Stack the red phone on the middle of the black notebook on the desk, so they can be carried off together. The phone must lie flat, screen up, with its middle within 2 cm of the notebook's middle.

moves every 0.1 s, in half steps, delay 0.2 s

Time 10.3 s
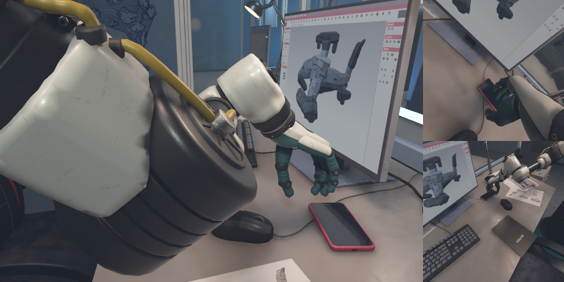C518 R542565387501600501595499532038t515528625i521590625m504571625r487578622l473579609e494519300

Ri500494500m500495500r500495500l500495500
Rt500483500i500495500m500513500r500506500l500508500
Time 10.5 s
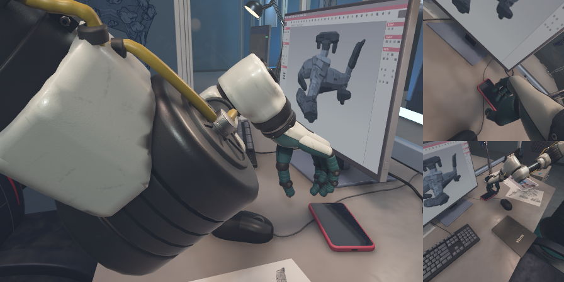C518 R542565387501600501595499532033t515529624i521586625m504568625r487575622l472576609e494519300

Rt500470500i500509500m500525500r500516501l500518499
Rt500464499i500518500m500532500r500527500l499524495
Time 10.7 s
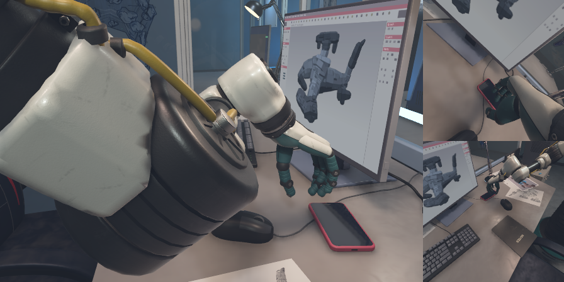C518 R542565387501600501595499532034t515527625i521582625m504569625r487574622l472576609e494519300

Ri500516501m500523500l500516495
Rr500513499
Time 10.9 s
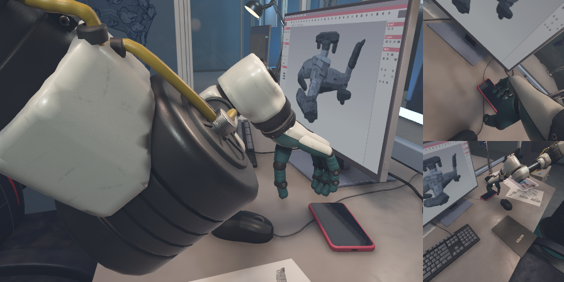C518 R542565387501600501595499532074t515503625i521593626m504590626r487590623l472592608e494519300

Ri500504500l501503499
hold
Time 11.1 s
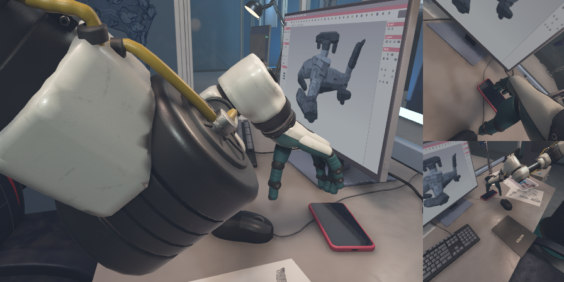C518 R542565387501600501595499532095t515492624i521601626m504602626r487601622l472599605e494519300

Rr500501500l500502499
hold
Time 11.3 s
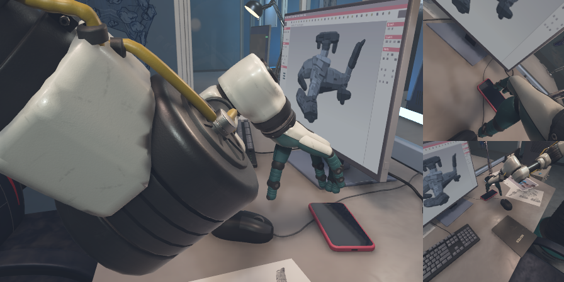C518 R542565387501600501595499532096t515491624i521602626m504602626r487603622l472601604e494519300

hold
R528498490500514500500
R559502483500526500500
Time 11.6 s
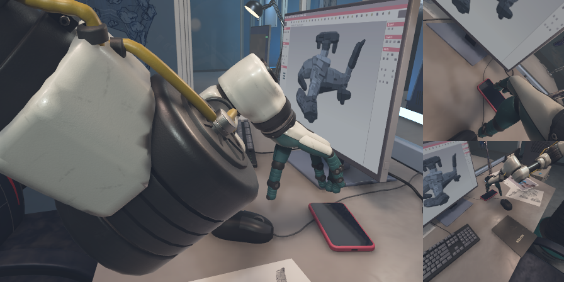C518 R542565387501600501595499532096t515491624i521601626m504603626r487603622l472601604e494519300

R576516482500536500500
R573534482500538500500
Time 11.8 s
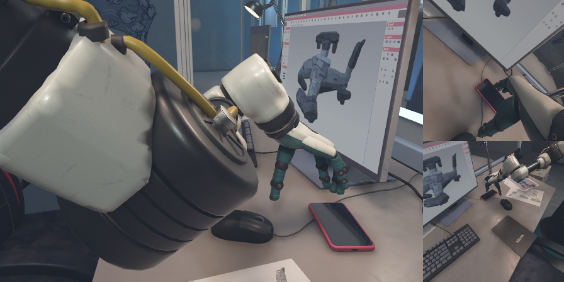C518 R547565386501600501597499524096t515491624i521601626m504603626r487604622l472601604e495517302

R554542484499534498500
R530542489499526498500
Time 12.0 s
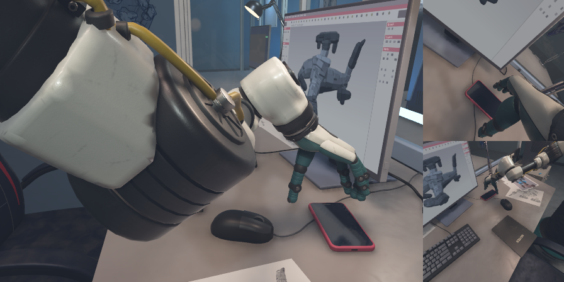C518 R555569384501600501599499511096t515491624i521601626m504603626r487604622l472601604e493515308

R509530495500516497500
R497514497
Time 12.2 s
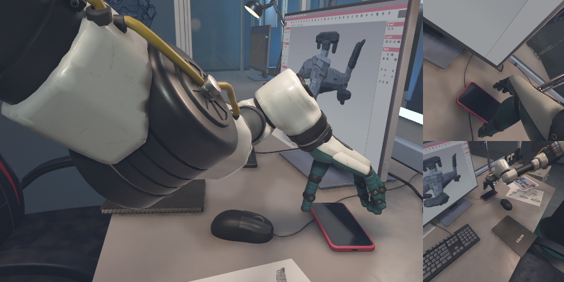C518 R559573383501600500600499501096t515491624i521601626m504603626r487604622l472601604e490513314

hold
R496496495500500500500
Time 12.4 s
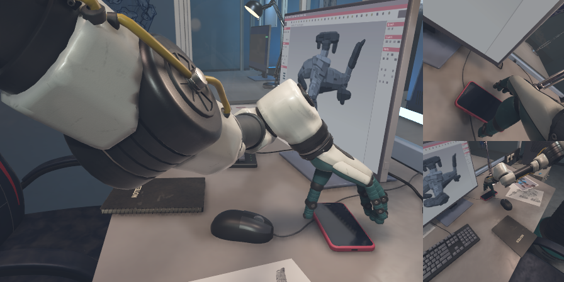C518 R560576383501600500600499498096t515491624i521601626m504603626r487604622l472601604e489513317

hold
hold
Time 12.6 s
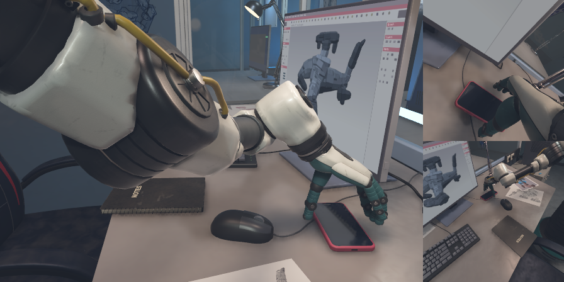C518 R559576383502600500600498498096t515491624i521601626m504603626r487604622l472601604e489513316

R499500498
R497504497
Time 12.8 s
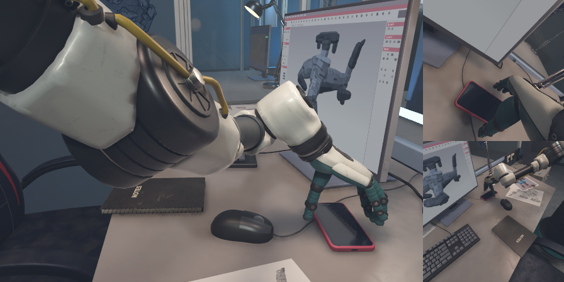C518 R559576383501600500600499498096t515491624i521601626m504603626r487604622l472601604e489513317

R497506497
R499506496
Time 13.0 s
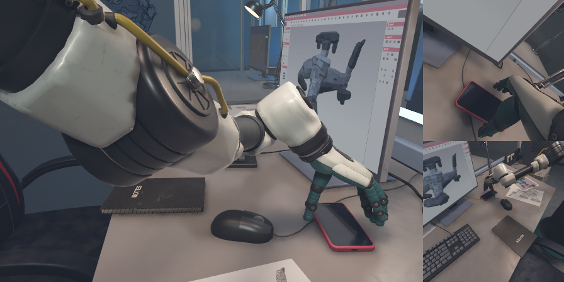C518 R560577383501600500600499498096t515491624i521601626m504603626r487604622l472601604e488512317

R499506496500502500500
R499506496
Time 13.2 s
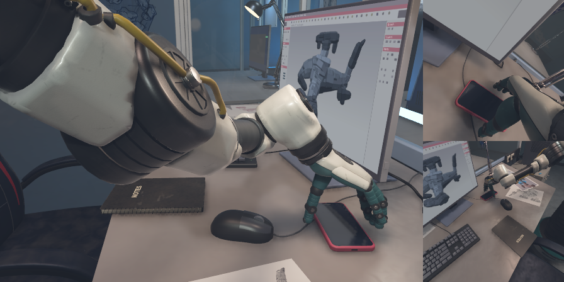C518 R560578383501600500600499498096t515491624i521601626m504603626r487604622l472601604e488512318

R497506497
R497506497
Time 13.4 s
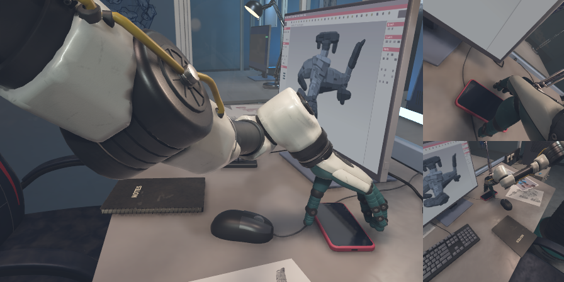C518 R560579383501600500600499497096t515491624i521601626m504603626r487604622l472601604e487511320

R496506495
R497504497
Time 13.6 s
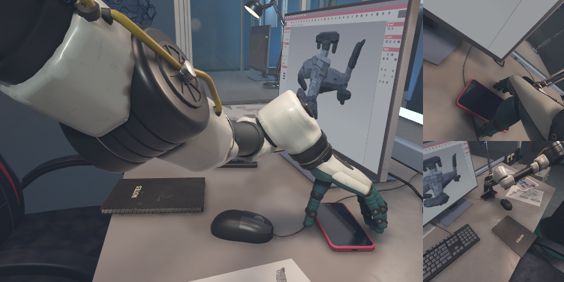C518 R560580383501600500600499497096t515491624i521601626m504603626r487604622l472601604e486511321

R496494495
Rm500501500
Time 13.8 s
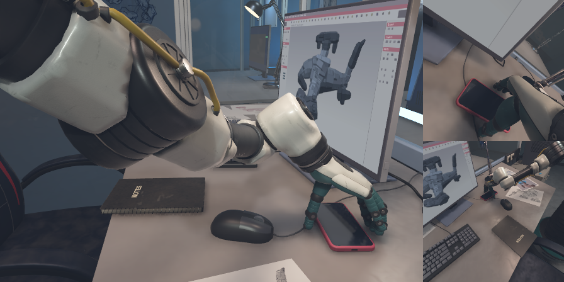C518 R560581383502600500600498497096t515491624i521601626m504602625r487604622l472601604e486510322

hold
hold
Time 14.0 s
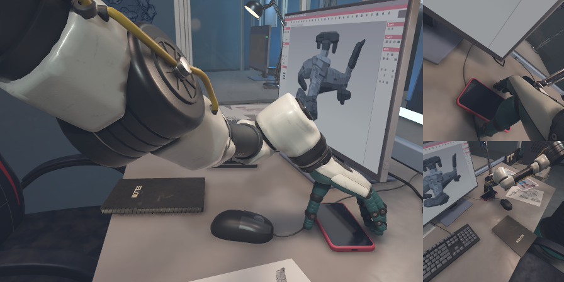C518 R560580383501600500600499497096t515491624i521601626m504603626r487604622l472601604e486511321

hold
hold
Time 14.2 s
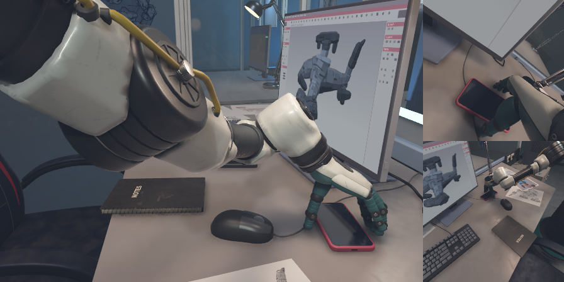C518 R560580383501600500600499497096t515491624i521601626m504603625r487604622l472601604e486511321

R497494497t500507501i500498500m500495500r500495500l500496502
Ri500498500
Rt500506500i500499499m500495500r500496500l500496502
Rt500504500m500495500r500495500l500496502
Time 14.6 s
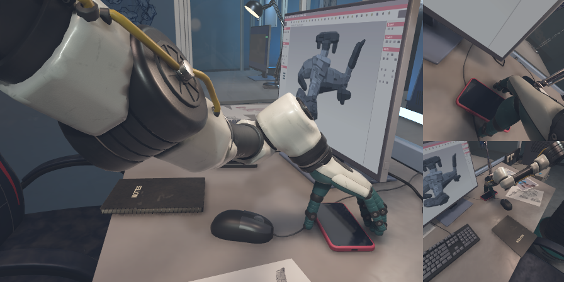C518 R560580383501600500600499497090t515495624i521598627m504600625r487601622l473598606e486511321

Rt500504500m500495500l500496502
Rt500505500m500495500r500495500l500496502
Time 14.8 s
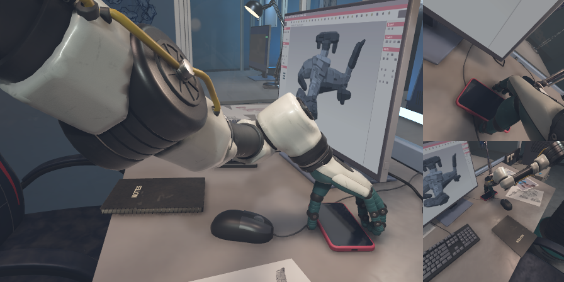C518 R560580383501600500600499497083t515498624i520595627m504598625r487598622l473596607e486511321

Ri501508498m500495500r500495500l500495502
Rt500504500m500495500r500495500l500495501
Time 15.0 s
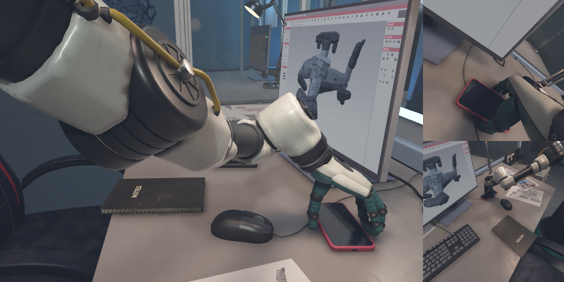C518 R560580383501600500600499497079t515501625i520595627m504594625r487595622l473593608e486511321

Rt500499500m500495500r500495500l500495501
Ri500503499m500499500r500495500l500496500
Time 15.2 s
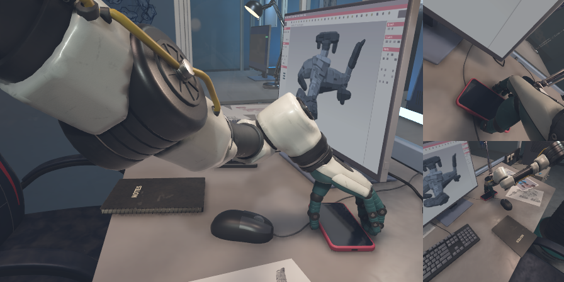C518 R560580383501600500600499497078t515502624i521599626m504591625r487592622l472590609e486511321

Rt500513500i499495501m500498500r500502500l500507498
Rt501526499i499489503m500495500
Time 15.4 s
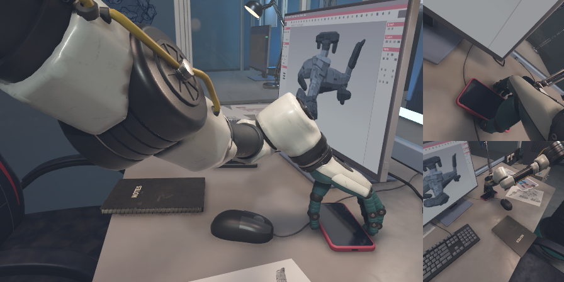C518 R560580383501600500600499497079t515502624i521603625m504589625r487589622l473586610e486511321

Rt501533497i499486503m500492499
Rt501527497m500488499r500494500
